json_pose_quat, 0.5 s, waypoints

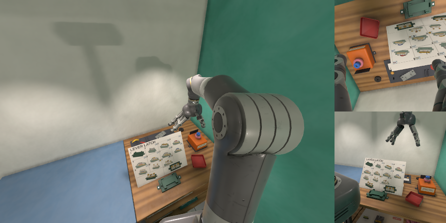R 539 -80 430, 0 0 -100, 0 100 0, 152, tips 0 -93 176, 30 123 159, 0 90 178, -30 123 159. Base. Camera 28 144 909, 82 -13 -56, -15 -99 0
{"arm": {"position": [0.539, -0.080, 0.430], "rotation": [0.000, 0.000, -1.000, 0.000], "gripper": 0.152, "thumb": [0.000, -0.093, 0.176], "index": [0.030, 0.123, 0.159], "middle": [0.000, 0.090, 0.178], "ring": [-0.030, 0.123, 0.159]}, "base": [0.000, 0.000, 0.000]}

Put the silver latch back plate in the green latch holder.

{"arm": {"position": [0.655, 0.057, 0.347], "rotation": [0.000, 0.097, -0.995, -0.001], "thumb": [0.000, -0.092, 0.176], "index": [0.030, 0.125, 0.156], "ring": [-0.030, 0.125, 0.156]}}
